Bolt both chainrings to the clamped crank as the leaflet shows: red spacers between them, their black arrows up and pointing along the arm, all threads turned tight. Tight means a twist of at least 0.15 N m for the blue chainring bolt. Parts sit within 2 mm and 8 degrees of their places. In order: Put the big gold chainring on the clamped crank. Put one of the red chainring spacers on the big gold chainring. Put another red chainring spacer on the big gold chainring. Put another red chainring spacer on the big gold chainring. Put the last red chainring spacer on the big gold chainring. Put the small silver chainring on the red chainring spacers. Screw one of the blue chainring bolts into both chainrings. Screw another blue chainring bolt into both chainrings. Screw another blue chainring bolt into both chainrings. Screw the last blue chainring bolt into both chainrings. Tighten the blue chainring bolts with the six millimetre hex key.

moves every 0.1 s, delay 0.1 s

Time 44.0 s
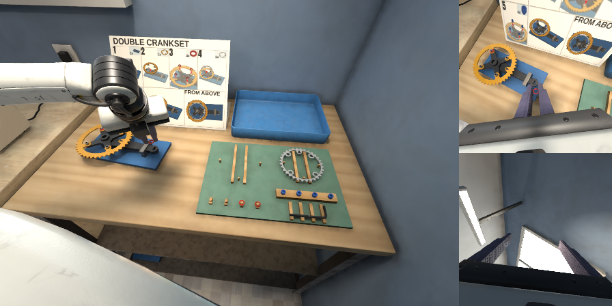C548 R535371306459468585515590541128e560465226 L443603357482589543593501538015e387535302 E522548

L456500528500495500500
L457500529500496500500
L457500529501496500500
L459500527501496501500
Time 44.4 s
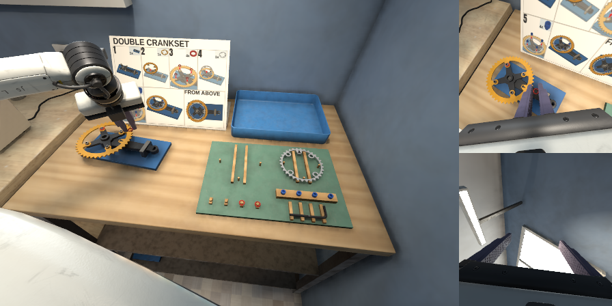C548 R535371306459468585515590541128e560465226 L424603370480589541590500544015e381537294 E522548

L463502524501496501500
L477507516501497500500
L490512507501497500500
L497510502
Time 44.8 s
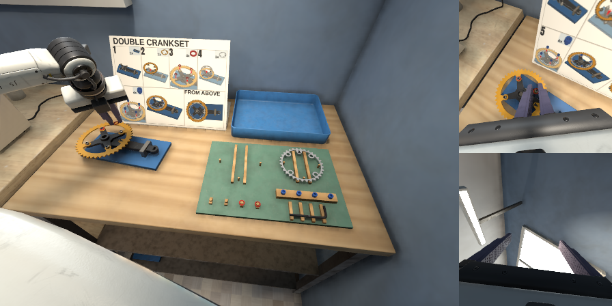C548 R535371306459468585515590541128e560465226 L411604378477589540587500549015e380538292 E522548

L500505501
L501502500
L501502500
hold
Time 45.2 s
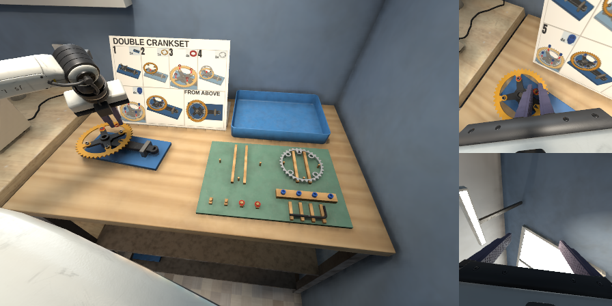C548 R535371306459468585515590541128e560465226 L410607379476588541586500550015e380538293 E522548

L500500500
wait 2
L500503500502500502500
L501506499505500504500
L502508499508500505500
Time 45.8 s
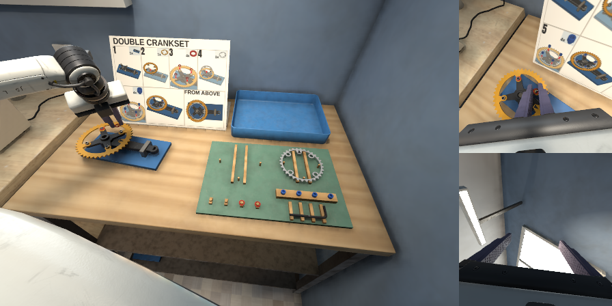C548 R535371306459468585515590541128e560465226 L410608379475588542586500550015e380539293 E522548

L501509499510500505500
L501507499508500504500
L501505499505500503500
L501504500
